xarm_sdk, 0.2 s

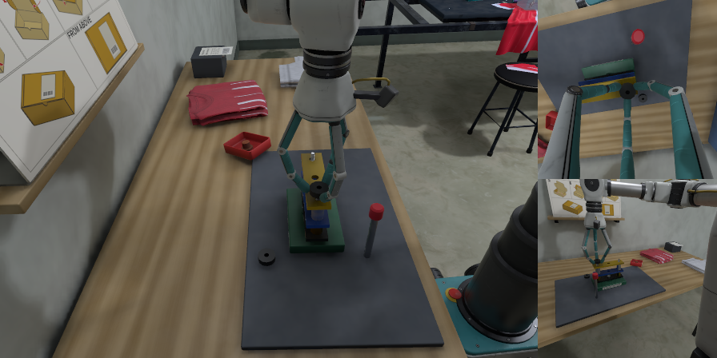R 522 37 150, 0 0 -100, 71 70 -1, 26, tips 0 -20 199, 17 10 199, -16 9 199. Camera 625 473 542, -4 -77 -64, -100 8 -4
arm.set_servo_cartesian([522.2, 37.2, 150.3, -179.7, 0.0, 134.5])
arm.set_gripper_position(126)
arm.move_thumb(0.0, -19.8, 198.8)
arm.move_index(17.1, 9.7, 199.1)
arm.move_middle(-16.0, 9.4, 198.8)

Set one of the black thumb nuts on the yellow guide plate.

arm.set_servo_cartesian([522.3, 36.8, 145.3, -179.7, 0.0, 134.5])
arm.set_gripper_position(52)
arm.move_thumb(0.0, -13.8, 197.3)
arm.move_index(5.0, 2.9, 195.1)
arm.move_middle(-5.8, 6.0, 195.7)
